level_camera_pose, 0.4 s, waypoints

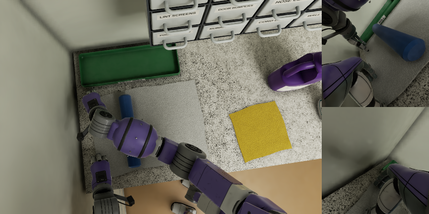R -255 927 138, -8 100 -3, -48 -1 88, 57, tips 15 11 125, 21 83 126, 4 83 125, -13 84 121. L -213 928 -97, -27 96 -4, 18 1 -98, 59, tips 15 -10 124, 21 -83 125, 4 -84 125, -12 -84 122. Base. Camera 951, 1 99 15, 100 -1 0
R436732285492600497452499588057t500500500i500500500m500500500r500500500 L447732226473596496518501402059t500500500i500500500m500500500r500500500 B500500500

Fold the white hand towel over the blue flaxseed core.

R436734285492600498452498588059t500499500m501501501 L446734226473596497517502402058m500499500r500501500
